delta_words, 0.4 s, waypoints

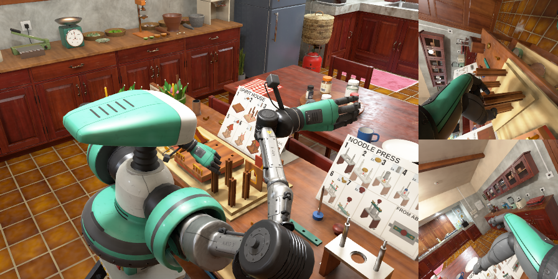R 318 389 850, 52 20 83, 84 -29 -45, 96, tips 15 -12 123, 21 106 124, 4 106 125, -13 107 122, -28 104 102. L 20 842 1189, 49 79 37, -62 1 79, 22, tips 15 -21 124, 15 -73 125, 6 -43 74, -10 -41 66, -21 -39 60. Base. Camera 986, 0 51 86, 100 0 0

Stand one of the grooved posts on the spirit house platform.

R right 0 L right 0 close 7t500495500i500504500m500499500l500500500
